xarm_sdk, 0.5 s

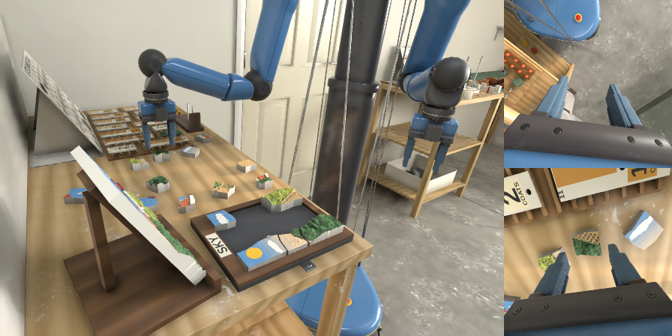R 374 -466 59, 1 1 -100, -81 58 0, 61. L 219 235 91, 0 0 -100, 0 100 0, 60. Base. Camera 1062 122 416, -83 -35 -44, -41 91 5
right.set_servo_cartesian([373.6, -466.4, 59.5, -179.8, 0.7, -125.6])
right.set_gripper_position(553)
left.set_servo_cartesian([218.9, 235.2, 91.3, -179.9, 0.0, 179.7])
left.set_gripper_position(540)
base.move(0.0, 0.0, 0.0)

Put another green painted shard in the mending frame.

right.set_servo_cartesian([370.3, -473.5, 58.5, -179.7, 0.0, -124.4])
left.set_servo_cartesian([218.9, 235.6, 91.2, -179.9, 0.0, 179.7])
